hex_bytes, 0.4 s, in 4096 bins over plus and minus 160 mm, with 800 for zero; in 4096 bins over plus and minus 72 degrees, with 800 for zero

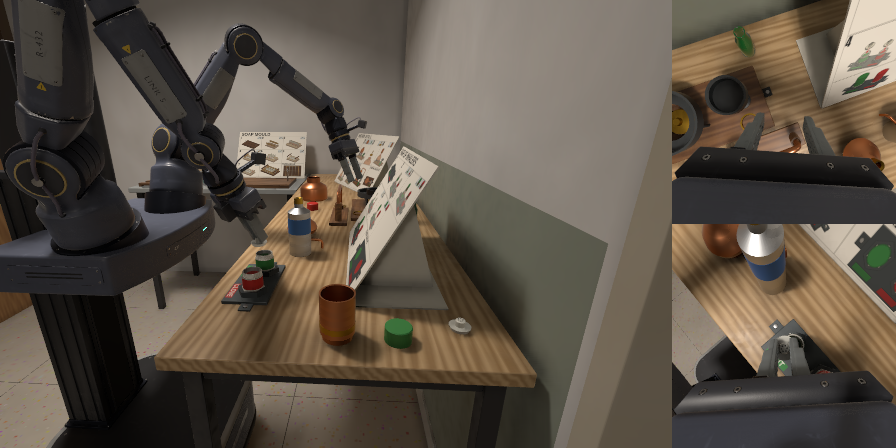R -173 242 684, 29 89 35, 76 0 -65, 15. L 61 179 1067, 36 91 -20, -48 -1 -88, 53. Base. Camera 337, 0 30 95, 100 0 0

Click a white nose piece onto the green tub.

78487784D7FA802815FFF8018057FE80080080084A800800800
